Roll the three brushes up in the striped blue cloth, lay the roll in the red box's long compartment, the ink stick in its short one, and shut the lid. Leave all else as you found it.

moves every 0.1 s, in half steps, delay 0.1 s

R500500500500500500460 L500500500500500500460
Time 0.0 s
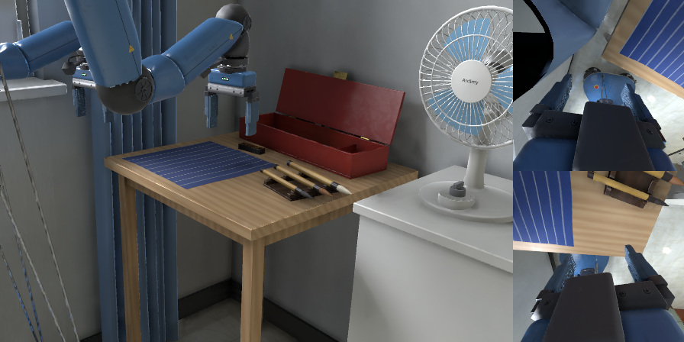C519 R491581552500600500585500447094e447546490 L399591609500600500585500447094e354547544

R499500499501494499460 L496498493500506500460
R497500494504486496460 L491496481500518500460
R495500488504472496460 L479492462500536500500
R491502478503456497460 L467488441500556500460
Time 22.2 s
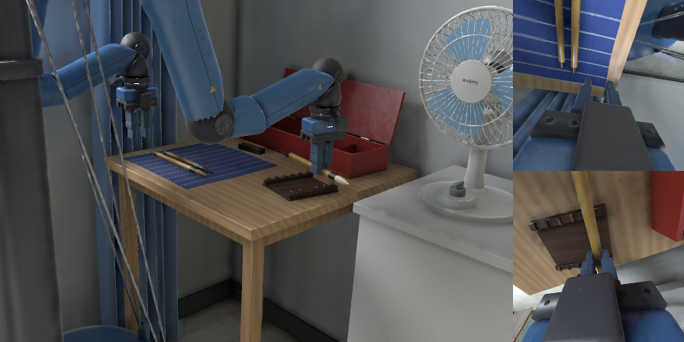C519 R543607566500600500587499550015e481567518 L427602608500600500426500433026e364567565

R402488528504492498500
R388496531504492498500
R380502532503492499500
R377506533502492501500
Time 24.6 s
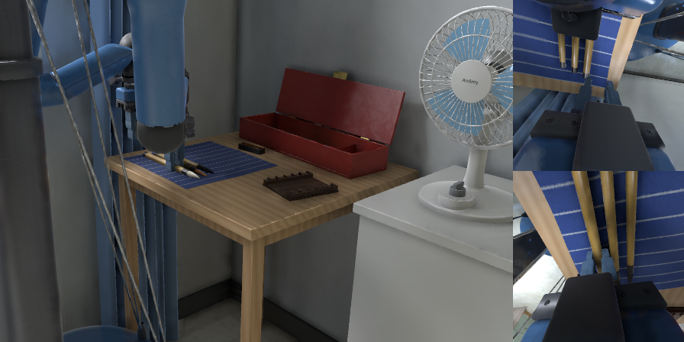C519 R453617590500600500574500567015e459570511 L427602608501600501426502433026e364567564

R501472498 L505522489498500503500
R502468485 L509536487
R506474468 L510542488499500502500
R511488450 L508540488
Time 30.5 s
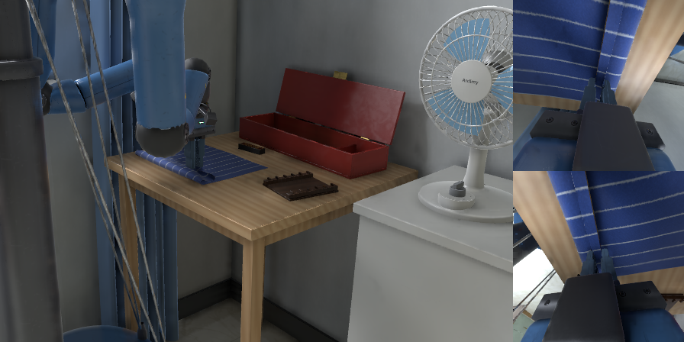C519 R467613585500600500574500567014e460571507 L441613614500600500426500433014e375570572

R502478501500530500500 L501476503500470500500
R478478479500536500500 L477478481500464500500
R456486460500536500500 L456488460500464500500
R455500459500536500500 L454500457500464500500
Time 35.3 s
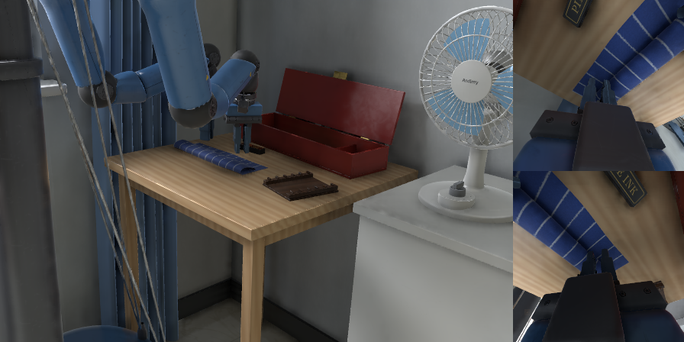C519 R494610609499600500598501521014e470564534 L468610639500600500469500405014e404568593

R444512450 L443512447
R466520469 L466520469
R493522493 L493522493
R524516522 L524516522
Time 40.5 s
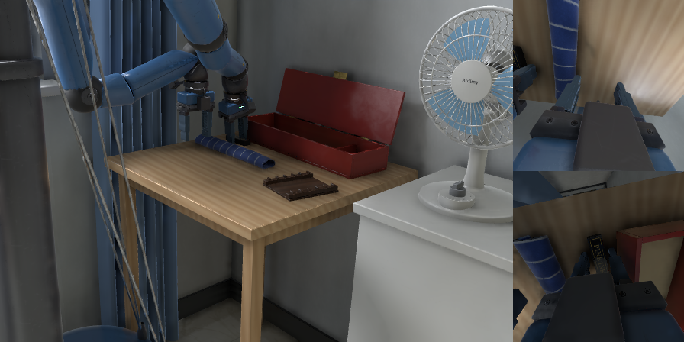C519 R491616662504597522574482565038e474529576 L463608632500600500426500433064e399569588

hold
R498500499500500500480
hold
hold
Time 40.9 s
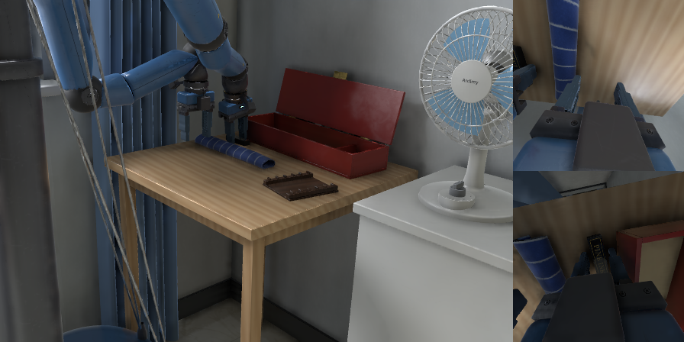C519 R491616662504597522574482565037e474529576 L463608632500600500426500433064e399569588

R500500500
hold
hold
hold
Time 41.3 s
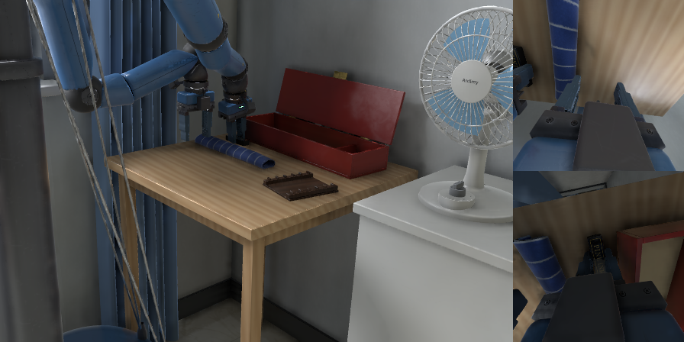C519 R491616662504597522574482565024e474528577 L463608632500600500426500433064e399569588

hold
R500496500
R501480498
R503460492
R513440480
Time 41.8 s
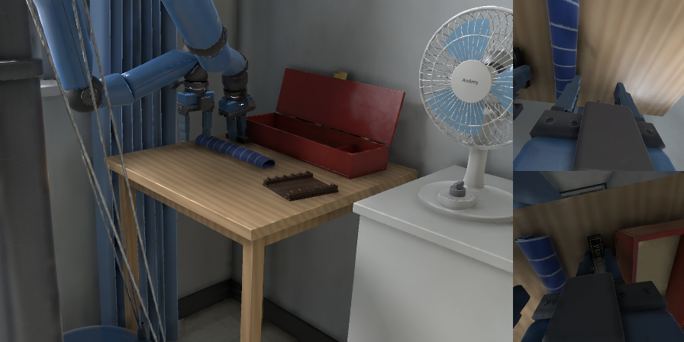C519 R491613662504597522574482565024e474531575 L463608632500600500426500433064e399569588

R524424470499502502500
R543426459498502503500
R564438448
R582460438499502502500
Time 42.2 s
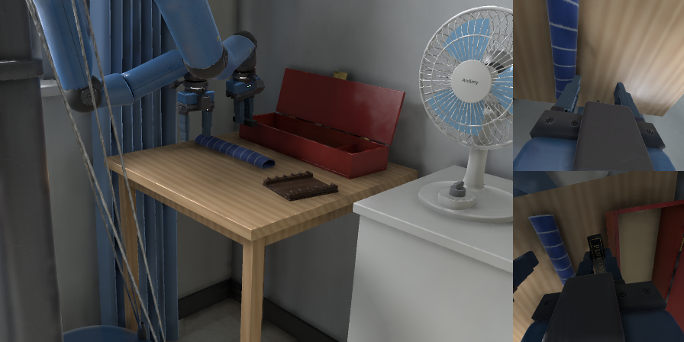C519 R496600656503598522574483565024e475542565 L463608632500600500426500433064e399569588

R595480430496502502500
R602494425 L514500497
R607498426499502502500 L531500496
R607502426 L550502496
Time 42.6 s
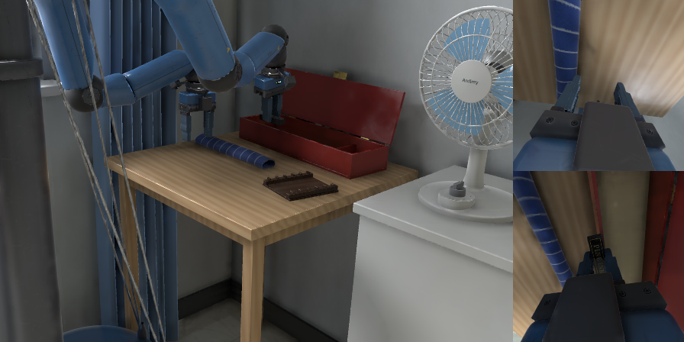C519 R519594639502598520575485564024e483548556 L465608631500600500426500433064e400569589

R607502426497502501500 L564502493
R605502425497502501500 L566502493
R605502425 L564502493
R605502425499502502500 L558502494
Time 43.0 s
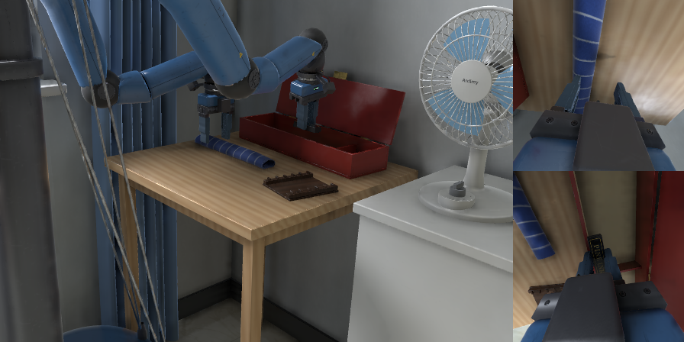C519 R543595622501598520576487563024e493550548 L478609630499600500426500433064e409567592

R604500426 L551502495
R591500435 L538504496
R574500447498502499500 L523504498
R542498468 L510502499
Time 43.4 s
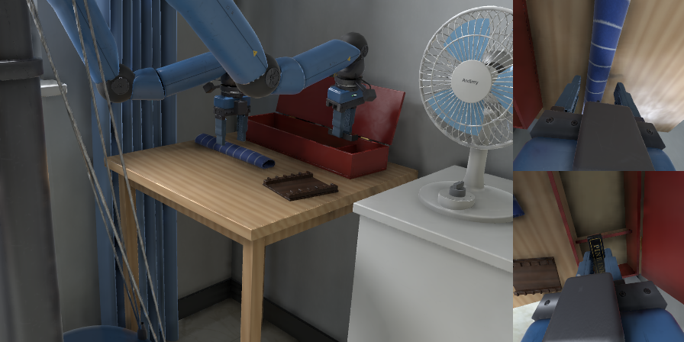C519 R562595608500598519577488563024e504547543 L488609629499600500426500433064e417564595

R515496488
hold
hold
hold
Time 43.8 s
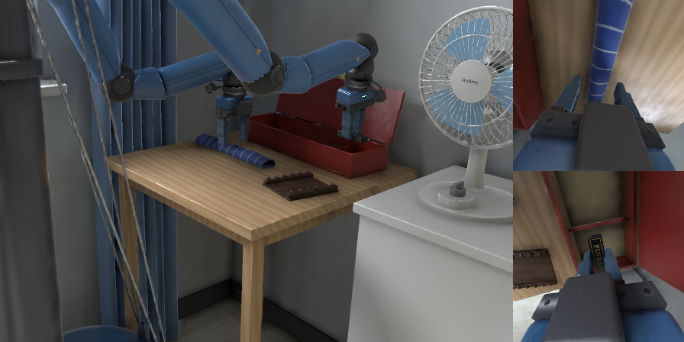C519 R568595604501598518577488562024e507546542 L489610629500600500426500433064e418563595

R500500500
L500508500
L498526499500498500500
L498538499500496500500
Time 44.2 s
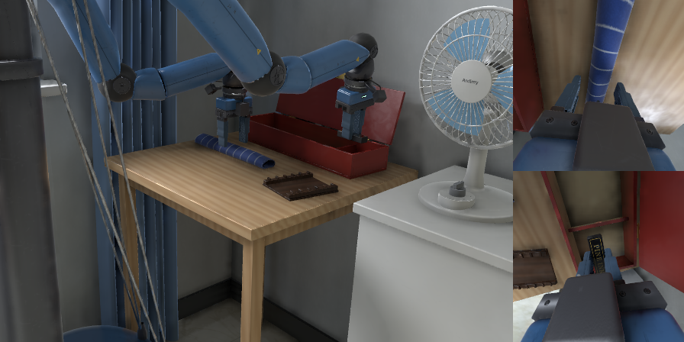C519 R568595604501598518577488562024e507546542 L489611629500600500426500433064e418563595

L498536499
L500528500
L500514500
hold
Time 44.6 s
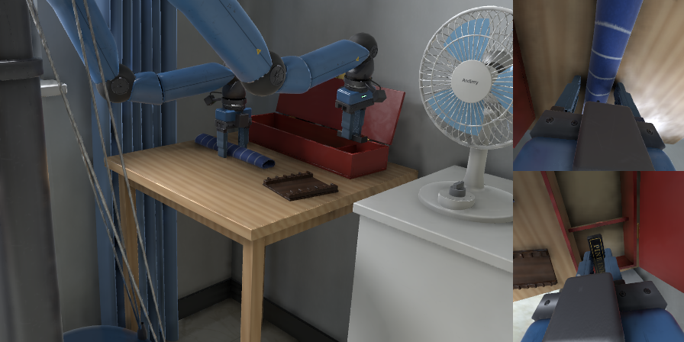C519 R568595604501598518577488562024e507546542 L489618629500600500427500432064e417564594

hold
L498500499500500500460
L498500499500500500460
L500500500500500500460
hold
L500500500500500500460
L500500500500500500461
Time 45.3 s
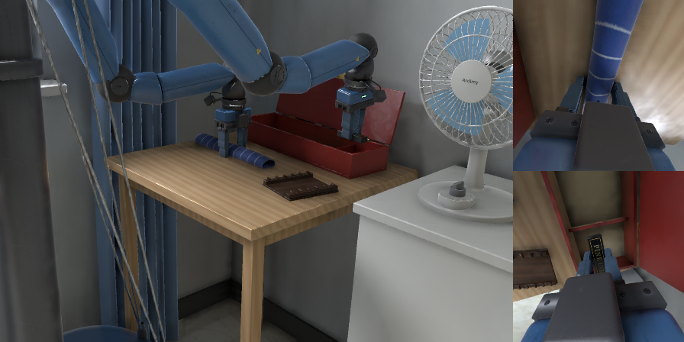C519 R568595604501598518577488562024e507546542 L489618629500600500427500432055e417564594

hold
hold
L509496508
L516486515
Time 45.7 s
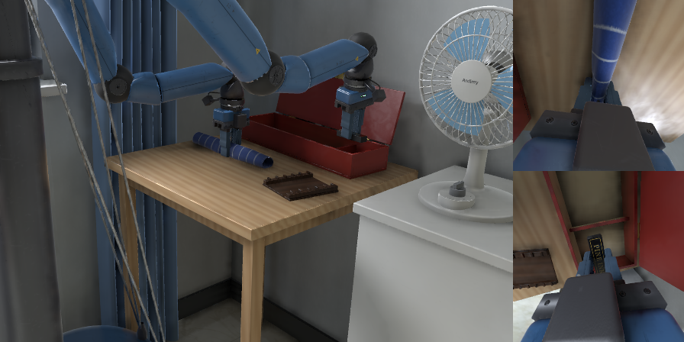C519 R567594604501598519577487562024e507546542 L487618627498600499427498432026e416564594

L506478509
L509452508
L512432508
L519426512501500498500
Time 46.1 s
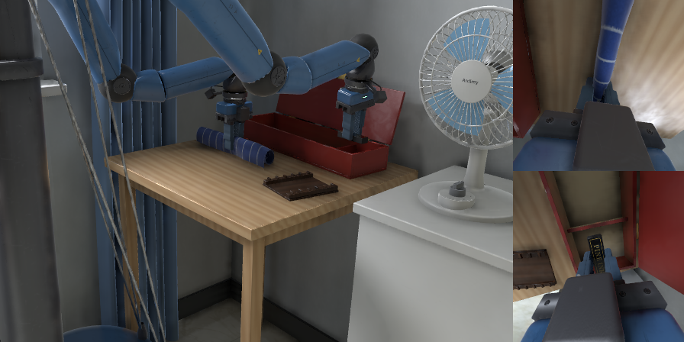C519 R568596605500598518577488562024e507546542 L490612630500600500427500432021e418563595

L531436518502500497500
L549450527504502493500
L566468535507504493500
L579482541508504491500
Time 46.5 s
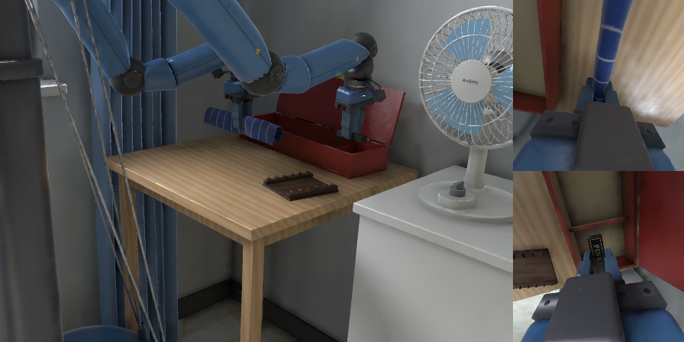C519 R567595604501598518577488562024e507546542 L497598634503600502427503432021e426559599

L587490541509504489500
L589494543510504488500
L591494544511504486500
L591494544511504486500
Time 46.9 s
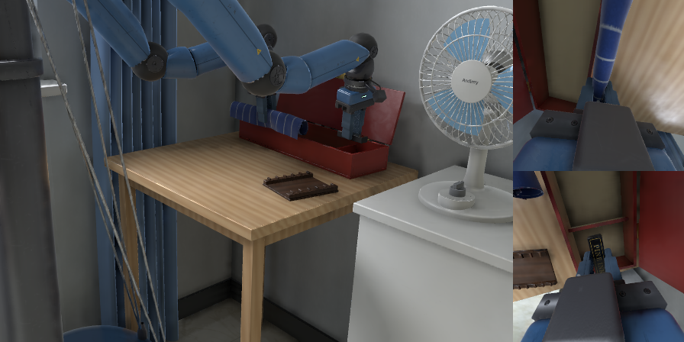C519 R568595604501598518577488562024e507546542 L515596643509599508425512435021e438550604

L586496540510504488500
L572496536509502489500
L550496525507502493500
L524496511
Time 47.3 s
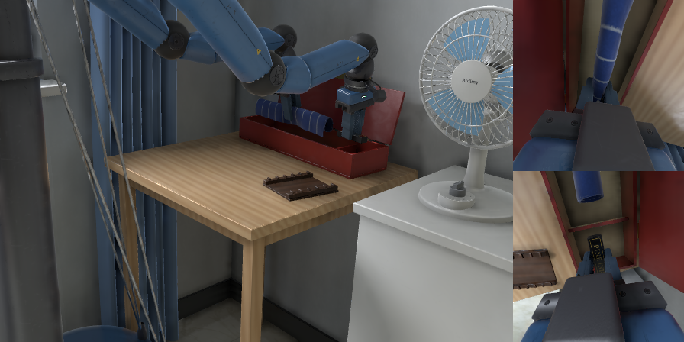C519 R568595604501598518577488562024e507546542 L534595652518597515425523438021e450536609

hold
hold
hold
hold
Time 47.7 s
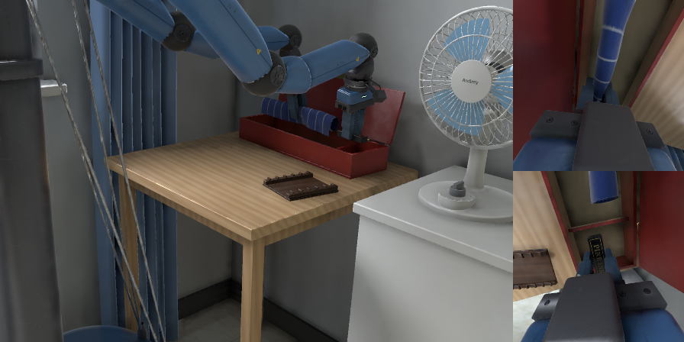C519 R568595604501598518577488562024e507546542 L537594653520597516425525439021e453533610

hold
hold
R500500500 L501520503
R500504500 L501542503
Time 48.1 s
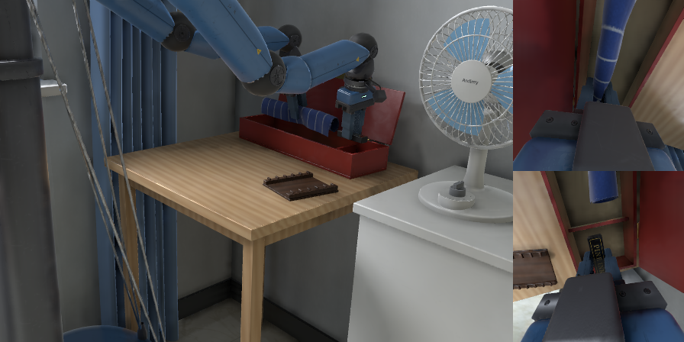C519 R568595604501598518577488562024e507546542 L537595653519597516425525439021e453533610

R499508502 L500554500
R501510503 L500558500
R501508503 L495554497
R500504500 L493546493
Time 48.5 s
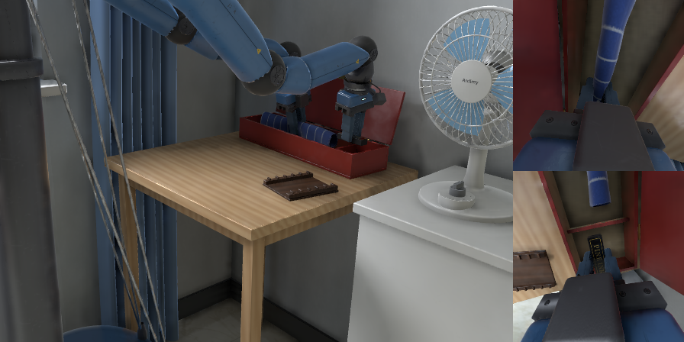C519 R568597605501598518577488562024e507546542 L537608653519597516425525439021e455529612

L491536492
L493524493
L493512496
R500500500
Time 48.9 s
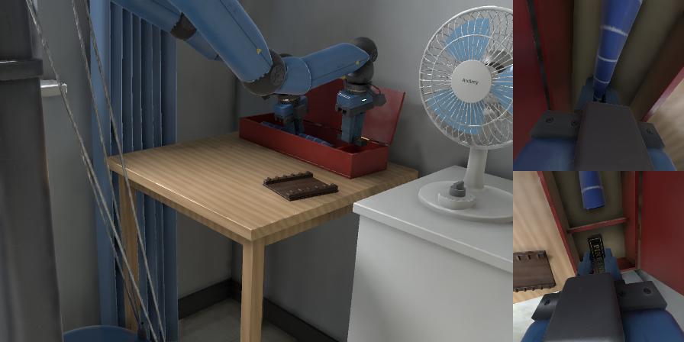C519 R568597605501598518577488562024e507546542 L536614652520597517425526439021e457526612

hold
hold
hold
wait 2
L495506497499500502526
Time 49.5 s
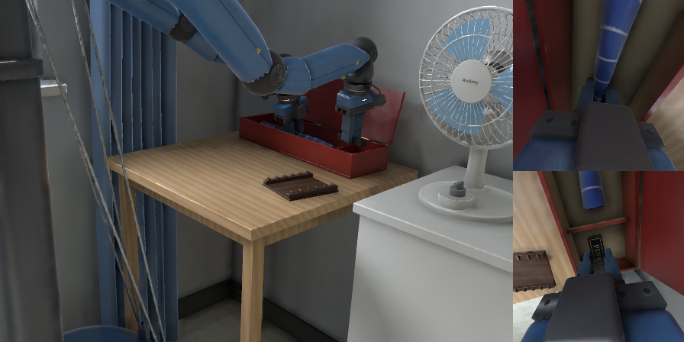C519 R568598605501598518577488562024e507546542 L535614652520596517425526439021e456527612

L495504497
R499502502 L495498497
R501516503 L497484498
R502534501 L493470496
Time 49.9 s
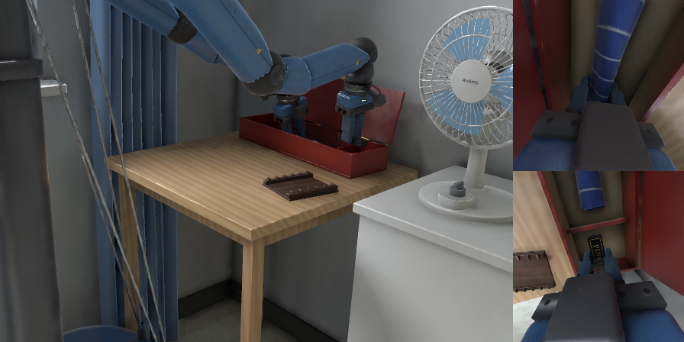C519 R568598605501598518577488562024e507546542 L535614652520597516425526439046e455529611

R503546502 L494446494
R505550503 L492428495
R505546503 L484420495
R503538502 L474424493
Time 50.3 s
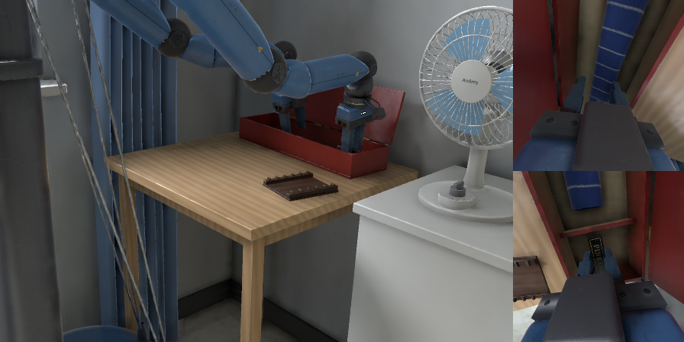C519 R569607606500598518577488562024e508545543 L534603651520597516425526439047e450537608

R502528501 L453438489
R500518500 L431456485
R500508500 L409480480
L392496476
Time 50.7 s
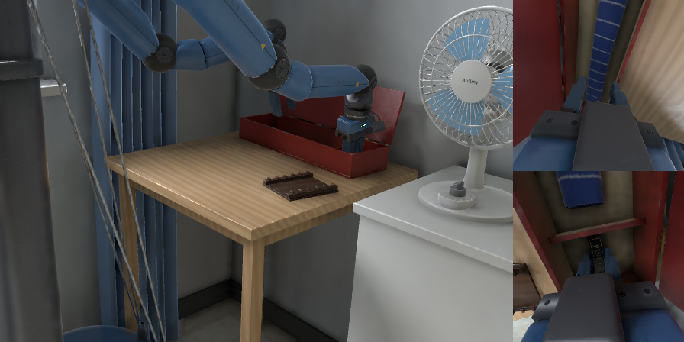C519 R569614606500598518577488562024e509543544 L524590649520597517425526439047e441547605

L385506476
L385508476
L383510475
L386510475
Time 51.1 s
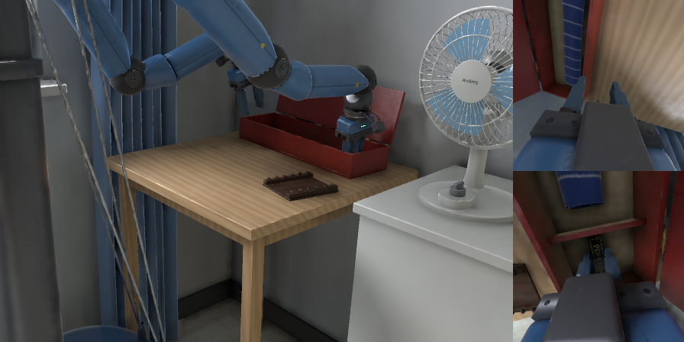C519 R569614606501598518577488562024e509543544 L499589643520597517425526439047e422561598

L402508478
L425506483
L459504493
L488502497
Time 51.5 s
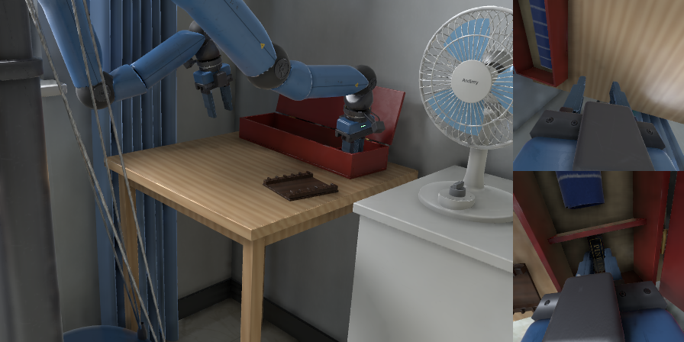C519 R569614606501598519577488562024e509543544 L478591638520597517425526439047e405568591

hold
hold
R500500500500500500510
R500500500500500500508
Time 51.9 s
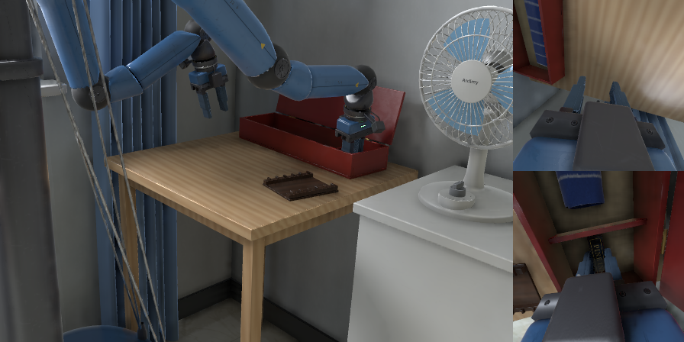C519 R569614606501598518577488562024e509543544 L477591638520597516425526439047e403568590

hold
hold
hold
hold
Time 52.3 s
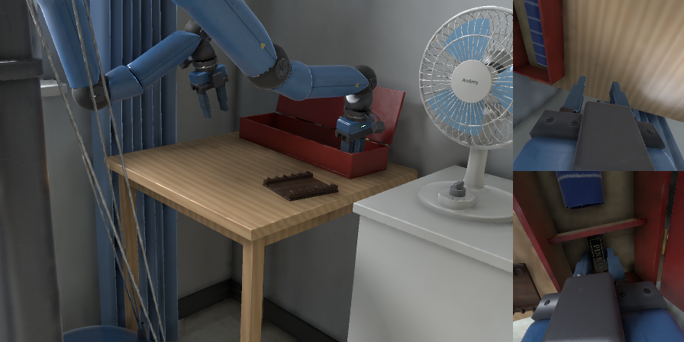C519 R569615606500598518577488562032e509543544 L477591638519597516425525439047e404568590

R500496500
R499482497
R500462496
R499434497
R498410503501500498500
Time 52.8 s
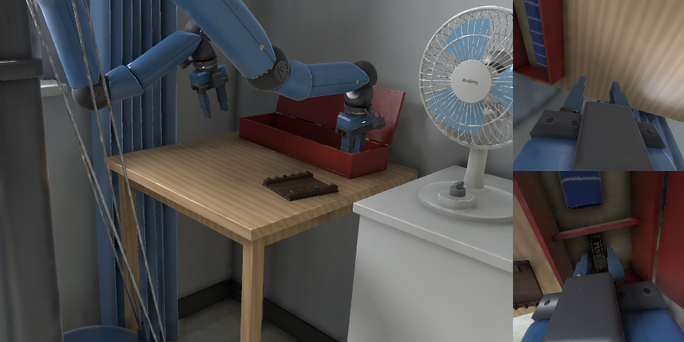C519 R569610606501598518577488562032e508544543 L477591638519597516425525439047e404568590

R493400522500500496500
R489402543501500491500
R482408569503500488500
R477418588505502484500 L499500502
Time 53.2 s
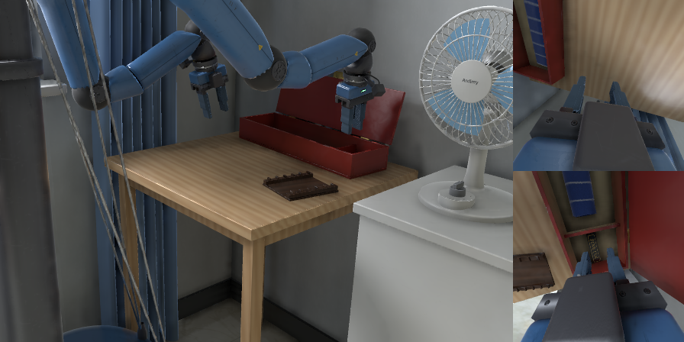C519 R568592609503598519577485562032e507544545 L477591638519597516425525439047e404568590

R477422599506502480500
R476424601506502480500
R476424601506502480500
R477428599506502480500
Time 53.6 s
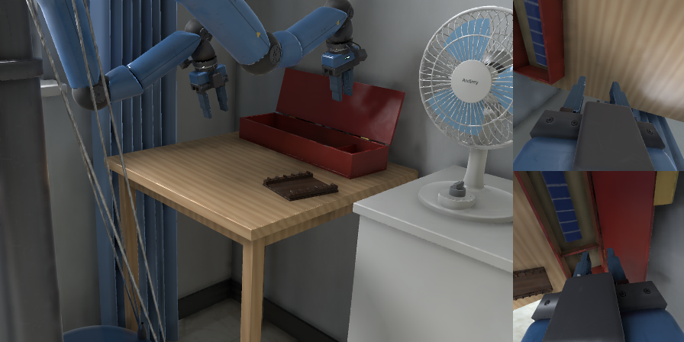C519 R563572631518596523575471560032e504536557 L477591638519597516425525439047e404568590

R484436592506502483500
R493450581504502486500
R507472556503502492500
R517490532502500497500
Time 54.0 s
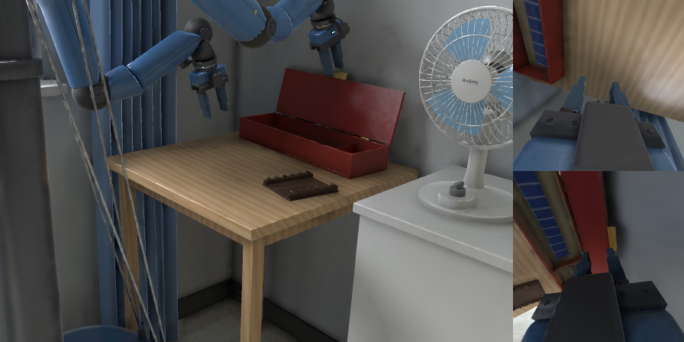C519 R560558651531591526571460558032e501523570 L476591638520597516425525439047e404568590

R513500513
hold
hold
hold
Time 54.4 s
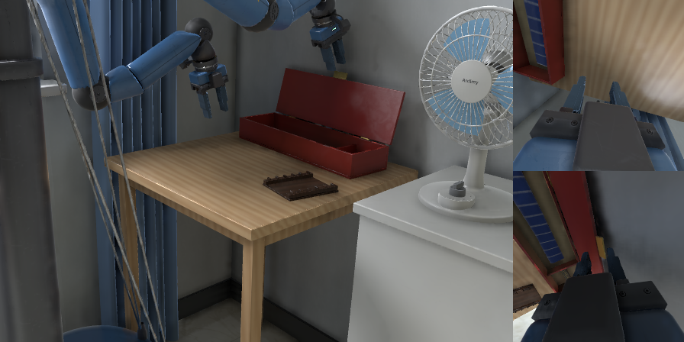C519 R562557656532591526571458557032e502516573 L477591638519597516425525439047e404568590

R507518504
R512536510
R514536511
R510528506
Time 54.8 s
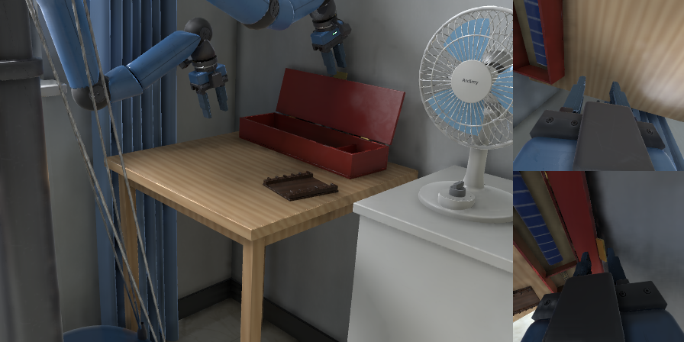C519 R563561657532591526571458557032e503514573 L476591638520597516425525439047e404568590

R498514499
R484504488501498498500
R470498476503498495500
R461496468504500493500
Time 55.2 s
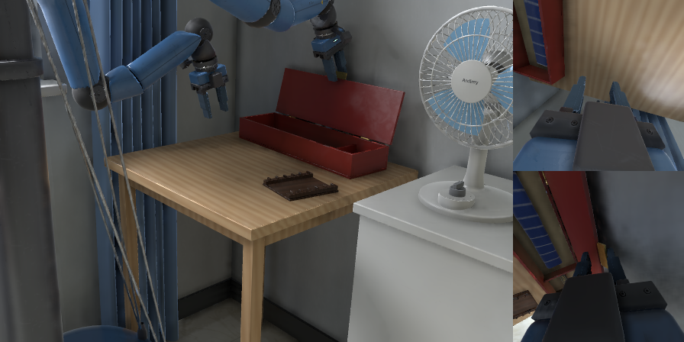C519 R563565657533591527570458557032e503516573 L477591638519597516425525439047e404568590

R453500463508500491500
R445504456510500488500
R438512449514500483500
R433524445517500480500
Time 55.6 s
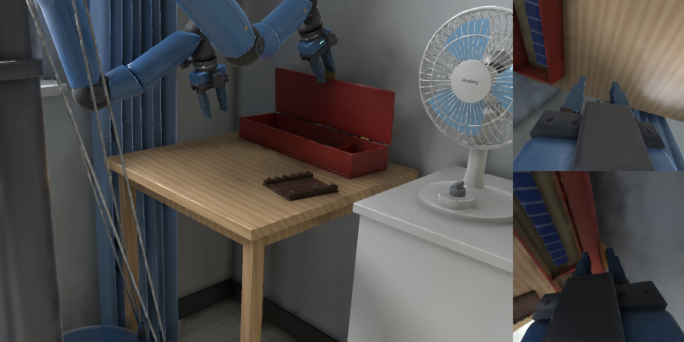C519 R553565649539586532567449555032e493537563 L477591638519597516425525439047e404568590

R432536443520500477500
R436546447519500474500
R445556453519500474500
R452562460519500477500
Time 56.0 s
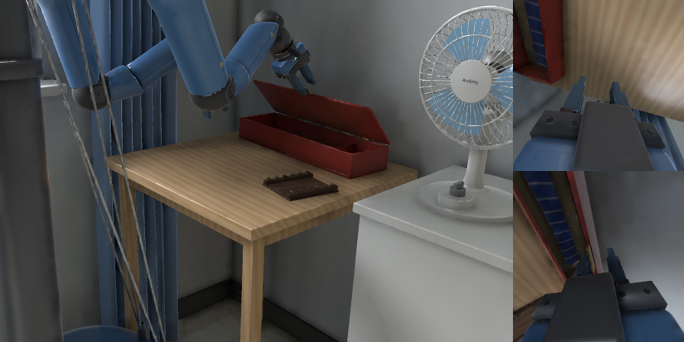C519 R539572637553573544556431546032e478558543 L476591638520597516425525439047e404568590

R461566468517500480500
R470568476514500483500
R479566484511500486500
R488558490508500491500
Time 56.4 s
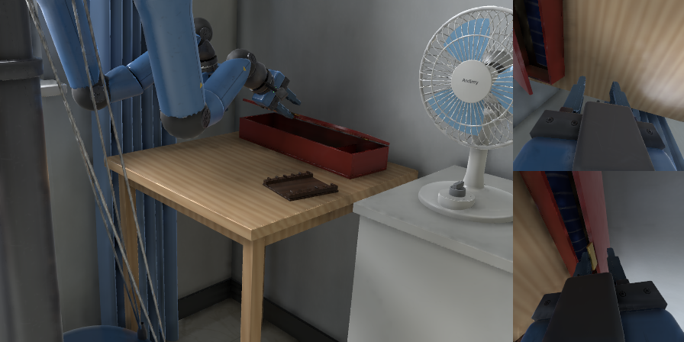C519 R531585630562559551545419537032e468567525 L477591638520597516425525439047e404568590

R493548493506500494500
R497536498503500495500
R498528499502500497500
hold
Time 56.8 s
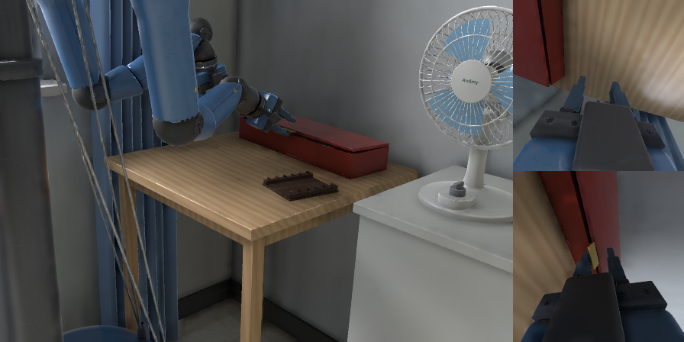C519 R528598629567551555539414532032e465569520 L477591638520597516425525439047e404568590

hold
hold
R487500487500500500518
R472498473499500502500
